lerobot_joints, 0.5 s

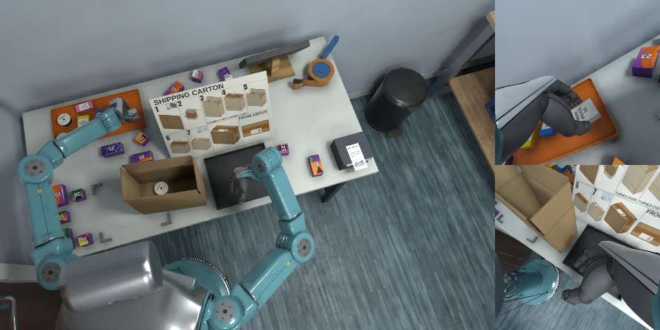R joints 77 34 -44 89 93 -113 30, 457 -171 982, -72 4 -69, 60 54 -59, 53, tips 15 13 124, 21 81 125, 4 81 125. L joints 108 41 -119 73 63 -52 92, 690 346 862, 11 -13 -98, -77 -64 0, 35, tips 15 -20 124, 22 -70 126, 4 -71 125. Torso joints 232. Base. Camera 200 -288 2226, 28 8 -96, 26 -97 -1
{"right_j1.pos": 77.5, "right_j2.pos": 33.6, "right_j3.pos": -44.0, "right_j4.pos": 89.4, "right_j5.pos": 93.3, "right_j6.pos": -113.1, "right_j7.pos": 30.1, "right_grip.pos": 55, "right_thumb_x.pos": 15.1, "right_thumb_y.pos": 13.2, "right_thumb_z.pos": 124.3, "right_index_x.pos": 20.9, "right_index_y.pos": 80.8, "right_index_z.pos": 124.8, "right_middle_x.pos": 4.2, "right_middle_y.pos": 80.8, "right_middle_z.pos": 125.0, "left_j1.pos": 108.1, "left_j2.pos": 40.6, "left_j3.pos": -118.7, "left_j4.pos": 73.0, "left_j5.pos": 62.5, "left_j6.pos": -52.1, "left_j7.pos": 92.3, "left_grip.pos": 36, "left_thumb_x.pos": 15.0, "left_thumb_y.pos": -20.3, "left_thumb_z.pos": 124.3, "left_index_x.pos": 21.6, "left_index_y.pos": -70.0, "left_index_z.pos": 125.7, "left_middle_x.pos": 3.8, "left_middle_y.pos": -70.7, "left_middle_z.pos": 125.5, "t1.pos": 232.4, "forward.pos": 0.0, "left.pos": 0.0, "turn_left.pos": 0.0}

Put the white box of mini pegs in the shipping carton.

{"right_j1.pos": 77.5, "right_j2.pos": 33.6, "right_j3.pos": -44.0, "right_j4.pos": 89.4, "right_j5.pos": 93.4, "right_j6.pos": -113.2, "right_j7.pos": 30.2, "right_grip.pos": 55, "right_thumb_x.pos": 14.9, "right_thumb_y.pos": 12.8, "right_thumb_z.pos": 124.3, "right_index_x.pos": 20.8, "right_index_y.pos": 80.7, "right_index_z.pos": 124.8, "right_middle_x.pos": 4.2, "right_middle_y.pos": 80.8, "right_middle_z.pos": 124.9, "left_j1.pos": 115.6, "left_j2.pos": 45.7, "left_j3.pos": -119.8, "left_j4.pos": 80.4, "left_j5.pos": 68.8, "left_j6.pos": -48.3, "left_j7.pos": 68.1, "left_grip.pos": 21, "left_thumb_x.pos": 15.5, "left_thumb_y.pos": -31.9, "left_thumb_z.pos": 121.7, "left_index_x.pos": 21.2, "left_index_y.pos": -61.8, "left_index_z.pos": 124.1, "left_middle_x.pos": 3.9, "left_middle_y.pos": -67.0, "left_middle_z.pos": 124.4, "t1.pos": 231.9, "forward.pos": -0.1, "left.pos": 0.0, "turn_left.pos": 0.0}
